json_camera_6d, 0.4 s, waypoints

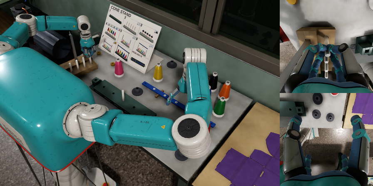R 181 34 1037, 0 70 72, 8 72 -69, 126, tips 0 -73 123, 72 0 123, 0 72 123, -72 0 123. L -305 -235 1622, 1 69 72, 99 11 -12, 4, tips 0 8 121, 6 0 121, 0 -9 121, -12 0 122. Base. Camera 1116, -1 -69 -72
{"right": {"position": [0.181, 0.034, 1.037], "rotation": [0.997, -0.059, 0.052, 0.078, 0.716, -0.693], "gripper": 0.126, "thumb": [0.000, -0.073, 0.123], "index": [0.072, 0.000, 0.123], "middle": [0.000, 0.072, 0.123], "ring": [-0.072, 0.000, 0.123]}, "left": {"position": [-0.305, -0.235, 1.622], "rotation": [0.160, -0.717, 0.679, 0.987, 0.106, -0.121], "gripper": 0.004, "thumb": [0.000, 0.008, 0.121], "index": [0.006, 0.000, 0.121], "middle": [0.000, -0.009, 0.121], "ring": [-0.012, 0.000, 0.122]}, "base": [0.000, 0.000, 0.000]}

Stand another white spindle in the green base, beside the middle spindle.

{"right": {"position": [0.181, 0.034, 1.037], "rotation": [0.997, -0.059, 0.052, 0.078, 0.716, -0.693], "gripper": 0.126, "thumb": [0.000, -0.073, 0.123], "index": [0.072, 0.000, 0.123], "middle": [0.000, 0.072, 0.123], "ring": [-0.072, 0.000, 0.123]}, "left": {"position": [-0.288, -0.251, 1.564], "rotation": [0.136, -0.720, 0.680, 0.991, 0.088, -0.105], "gripper": 0.000, "thumb": [0.000, -0.010, 0.109], "index": [-0.019, 0.000, 0.101], "middle": [-0.001, 0.018, 0.102], "ring": [0.017, 0.000, 0.100]}, "base": [0.000, 0.000, 0.000]}
